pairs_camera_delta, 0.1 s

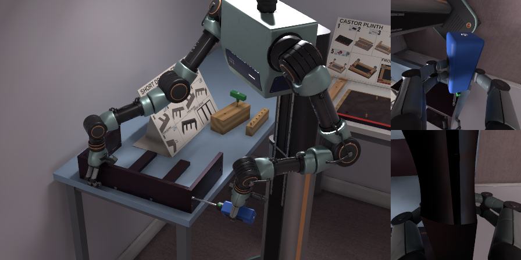R -350 191 2157, 1 86 51, -45 46 -77, 35, tips 0 -27 129, 12 26 131, -12 26 131. L 137 264 1918, -6 59 80, -41 72 -56, 35, tips 0 32 147, 12 -21 142, -12 -20 142. Base. Camera 1270, 0 -86 -51

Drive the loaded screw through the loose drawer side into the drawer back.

R: position x=+9 y=+16 z=+13 rotation rx=+0.5 ry=+0.2 rz=-0.5 grip=+1 thumb thumb_x=+0 thumb_y=+0 thumb_z=+0 index index_x=+0 index_y=+0 index_z=+1 middle middle_x=+0 middle_y=+0 middle_z=+0 | L: position x=-10 y=-2 z=+1 rotation rx=-1.3 ry=-0.8 rz=+1.3 grip=-15 thumb thumb_x=+0 thumb_y=-45 thumb_z=-22 index index_x=+0 index_y=+29 index_z=-13 middle middle_x=+0 middle_y=+30 middle_z=-14 | base forward=+0 left=+0 turn_left=+0.0
